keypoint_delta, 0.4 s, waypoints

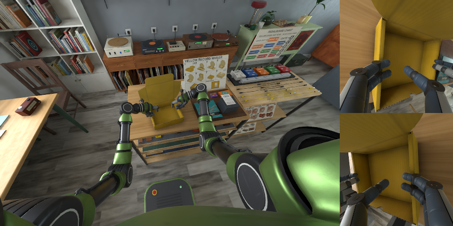R 43 688 563, -49 87 6, 84 45 29, 26, tips 0 -24 145, 12 21 146, -12 17 145. L -116 687 508, 36 86 35, 84 -46 28, 26, tips 0 24 146, 12 -21 146, -12 -17 145. Base. Head -10 54. Camera 775, 0 81 59, 100 0 0

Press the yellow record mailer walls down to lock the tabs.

R500493502486492493510507501t500499501i500506501m500524504 L500494502513492503488506494t500501500i500494501m500476504 B500500500
